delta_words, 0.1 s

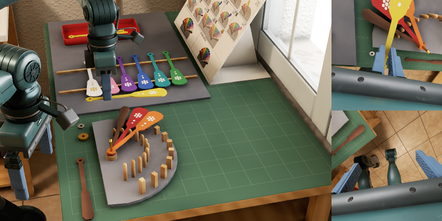R -228 611 685, 0 100 0, -15 0 -99, 110. L -140 698 1057, 2 99 -12, 18 -12 -98, 9. Base. Camera 808, 0 58 82, 100 0 0

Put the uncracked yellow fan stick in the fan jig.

L right 13 up 4 near 27 tipnear 1 ccw 9 close 9 B500500500
